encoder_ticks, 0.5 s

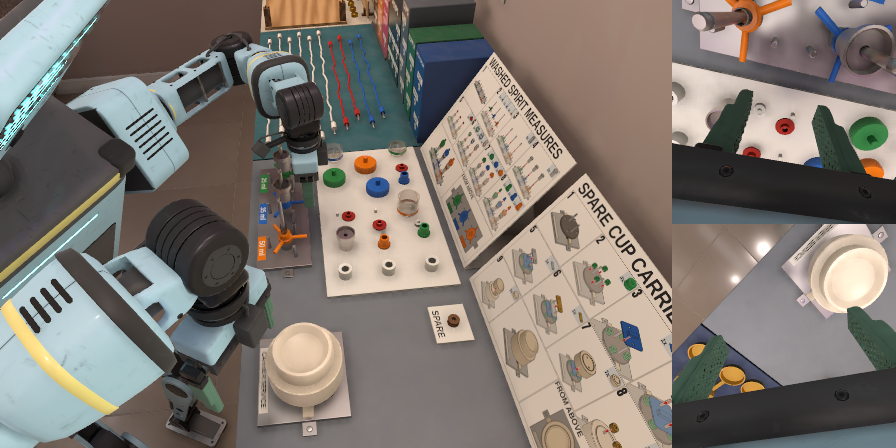R joints 141 14 -91 85 -69 96 -108, 497 -22 237, 0 0 -100, 0 100 0, 110. L joints -40 91 77 128 95 -96 69, 360 413 110, -1 0 -100, -49 87 0, 56. Torso joints 376. Base. Camera 737 -219 755, -31 63 -71, 91 41 -4
3653,2206,1017,3015,1259,3144,821,110,1594,3088,2920,3503,3132,958,2833,56,376,0,0,2048

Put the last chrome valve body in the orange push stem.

3653,2207,1018,3016,1259,3144,822,110,1519,3270,2885,3329,3105,1071,2831,56,376,0,0,2048
